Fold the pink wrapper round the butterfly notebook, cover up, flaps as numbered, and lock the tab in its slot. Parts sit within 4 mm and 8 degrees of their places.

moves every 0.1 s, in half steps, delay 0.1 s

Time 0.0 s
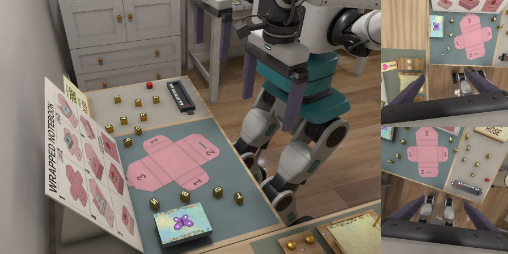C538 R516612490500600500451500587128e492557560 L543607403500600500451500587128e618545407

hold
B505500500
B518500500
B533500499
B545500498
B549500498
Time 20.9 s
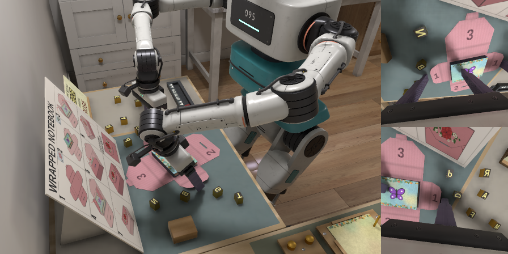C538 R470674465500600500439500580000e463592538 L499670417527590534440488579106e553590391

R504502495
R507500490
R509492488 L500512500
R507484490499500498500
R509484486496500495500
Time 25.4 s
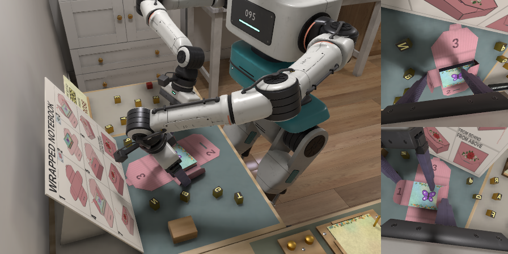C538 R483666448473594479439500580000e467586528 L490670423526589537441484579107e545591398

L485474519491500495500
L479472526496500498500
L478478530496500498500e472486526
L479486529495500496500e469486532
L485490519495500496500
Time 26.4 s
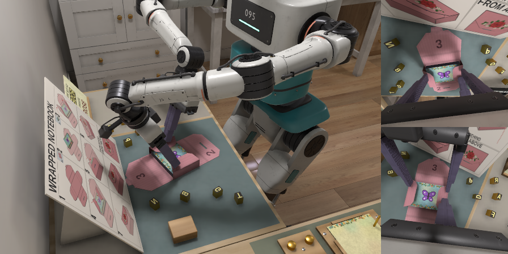C538 R482666448473594479439500580000e467586528 L482665432533591527440498580107e534588409

hold
hold
hold
hold
hold
L499502498
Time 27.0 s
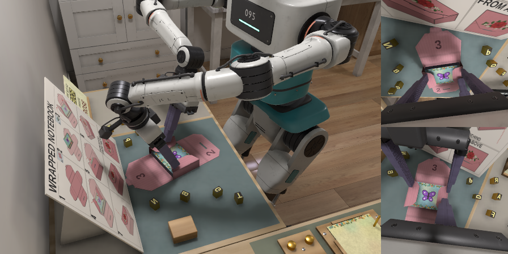C538 R482666448473594479439500580000e467586528 L482665432533591526440498580107e534588409

hold
hold
hold
R500506500 L498502501502502499504
R502506499 L496502501
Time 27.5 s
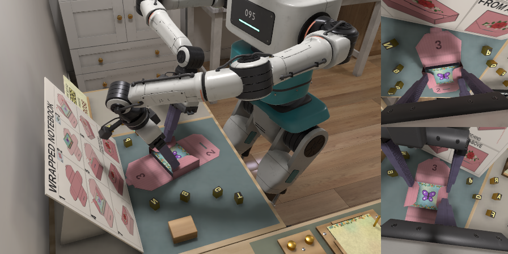C538 R483666448473594479439500580000e467586527 L482665432533591526440498580107e533589410

L496502501500502500500
hold
R498506501
hold
L500506500496500498500
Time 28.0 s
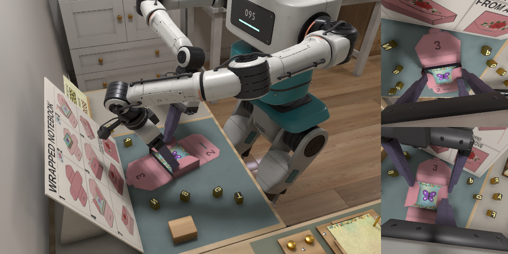C538 R483666448472594479439500580000e468586527 L482665432534591526441499581111e533589411

R501504504 L500512500492500496500
R507488520504502495500 L498512501
R525476539509504486500
R561486549516504478500 L502512496498500497500
R599506557522502470500 L502512496
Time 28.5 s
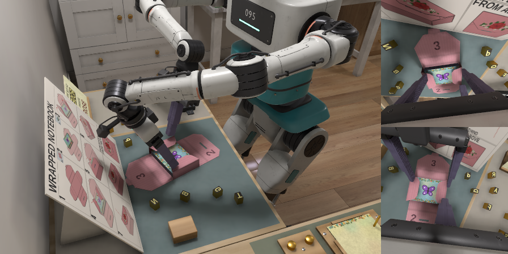C538 R490663456481597486441500581000e466585530 L482666433535591524441501581111e532589413

R613514559524500466500
R605518555523500467500
R576530537519500475500
R544540522513500485500
R517540509507500492500
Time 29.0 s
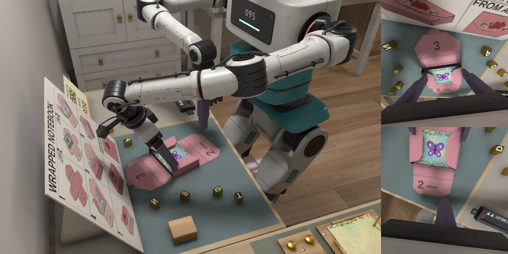C538 R514671468506600505441499581000e468592526 L482666433535591524442501581111e531589413

R501534502502500496500
R496520498
hold
R499502498
hold
L503512498
R494502492 L504512499
